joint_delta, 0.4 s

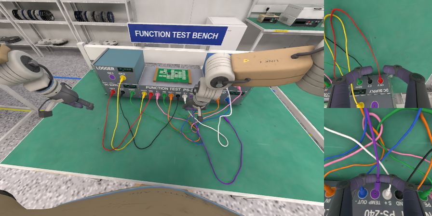R joints 104 9 -111 93 -67 -11 83, 479 -113 899, 38 0 -93, -2 100 0, 0, tips 0 -9 128, 0 8 129. L joints 133 64 -121 129 -75 4 57, 370 369 986, 30 -3 -96, 10 99 0, 19, tips 0 18 130, 0 -18 131. Torso joints 484. Base. Camera 100 10 1349, 64 6 -77, 10 -99 0

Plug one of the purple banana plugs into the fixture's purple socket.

R486498492480511486494500t500511493i500480487 L500500500499500500499501t500500500i500501500 B500500500
